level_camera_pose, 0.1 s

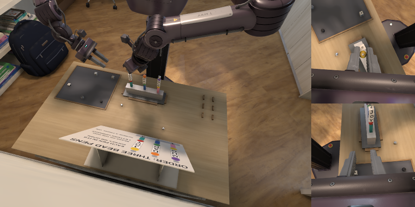R -230 558 559, 75 64 -17, -22 0 -98, 28. L -86 524 490, -37 87 34, 67 -1 74, 13. Base. Camera 786, 5 86 50, 100 -5 0
R443639390575564483478500402028 L478631372463587534567499574013 B500500500

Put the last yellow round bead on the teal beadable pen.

L478631373463587534567499574000
